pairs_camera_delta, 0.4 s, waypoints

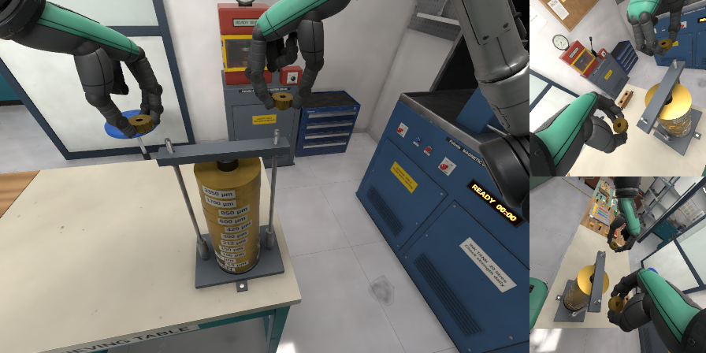R 23 -110 308, -2 74 68, -98 -14 13, 22, tips 14 25 124, 23 61 125, 5 63 125, -10 43 56, -22 41 51. L -172 -76 298, 0 73 68, -32 65 -69, 22, tips 15 -29 124, 24 -66 126, 6 -65 125, -10 -43 56, -22 -42 51. Base. Camera 1311, 2 -73 -68

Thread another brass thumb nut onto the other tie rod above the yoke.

R: position x=+0 y=-1 z=+0 rotation rx=+0.1 ry=-0.1 rz=+0.0 grip=-15 thumb thumb_x=+2 thumb_y=+19 thumb_z=-5 index index_x=-2 index_y=-9 index_z=-3 middle middle_x=+0 middle_y=-9 middle_z=-4 ring ring_x=+0 ring_y=+0 ring_z=+0 little little_x=+1 little_y=-1 little_z=+1 | L: position x=+20 y=-1 z=-26 rotation rx=-0.4 ry=-6.5 rz=-5.5 grip=-14 thumb thumb_x=+2 thumb_y=-20 thumb_z=-6 index index_x=-2 index_y=+11 index_z=-3 middle middle_x=+0 middle_y=+7 middle_z=-3 ring ring_x=+0 ring_y=+0 ring_z=+0 little little_x=+1 little_y=+1 little_z=+1
